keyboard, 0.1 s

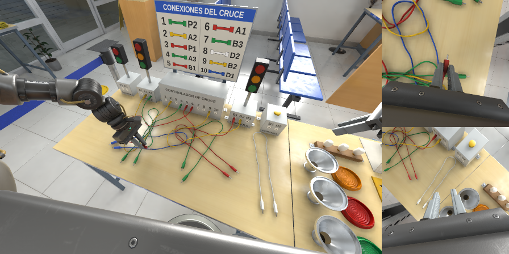R 432 320 251, -25 91 34, 81 0 59, 26. L -220 552 339, 40 90 -16, -36 0 -93, 12. Base. Camera 617, 0 78 62, 100 0 0

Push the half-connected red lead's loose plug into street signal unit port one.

L> a9 r2 w25 q7 x12
